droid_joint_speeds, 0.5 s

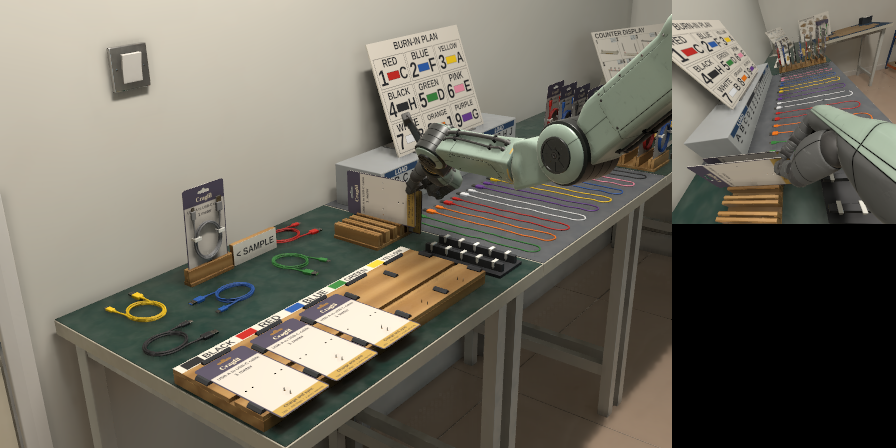R joints -1 38 47 -41 -48 124, 890 -73 109, 73 16 -67, 9 -99 -13, 0, tips 19 48 148, 22 62 150, 8 53 78, -13 50 70. Torso joints 732. Base. Camera -435 910 679, 80 -47 -37, -52 -85 -4

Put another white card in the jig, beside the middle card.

[0.01, -0.21, 0.73, 0.56, -0.62, -0.28, 1.00, 0.000, 0.000, 0.000, 0.000, 0.000, 0.000, 0.000, 0.002, -0.003, 0.000, 0.002, -0.006, 0.000, 0.000, 0.000, 0.000]
